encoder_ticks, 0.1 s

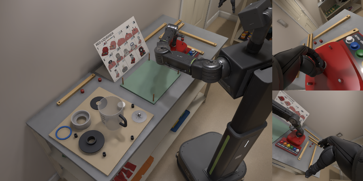R joints 146 52 -109 114 106 -72 42, 450 -154 1285, 0 0 -100, 94 35 0, 81, tips 13 -10 103, 18 89 104, 3 90 105, -11 90 102, -24 88 86. L joints 76 27 -82 73 74 -52 7, 643 68 962, -1 1 -100, -77 64 2, 22, tips 12 -23 104, 20 -59 106, 4 -58 105, -8 -33 51, -17 -33 46. Torso joints 764. Base. Camera -583 884 2051, 62 -26 -74, -40 -92 -1
3704,2638,803,3347,3258,1233,2521,81,13,-10,103,18,89,104,3,90,105,-11,90,102,-24,88,86,2916,2355,1111,2876,2884,1458,2130,22,12,-23,104,20,-59,106,4,-58,105,-8,-33,51,-17,-33,46,764,0,0,2048

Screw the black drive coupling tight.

3705,2638,804,3347,3259,1232,2521,81,13,-10,103,18,89,104,3,90,105,-11,90,102,-24,88,86,2895,2284,1203,2669,3161,1339,1522,8,15,-42,97,18,-44,102,5,-45,101,-8,-33,50,-17,-33,45,764,0,0,2048
